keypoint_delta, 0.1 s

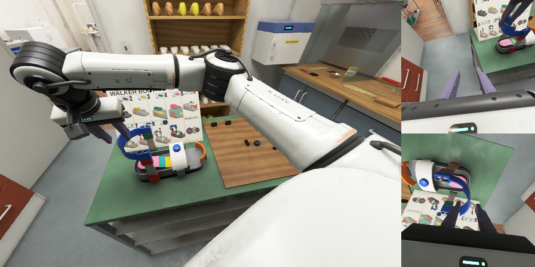R -274 306 322, -11 93 36, -96 -1 -26, 47. L -464 268 39, -9 72 69, 99 3 10, 50. Base. Head -35 42. Camera 523, 0 67 75, 100 0 0

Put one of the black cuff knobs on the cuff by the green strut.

R513474506495503495495500496 L528492528491521478491516475 B500500500 E501500
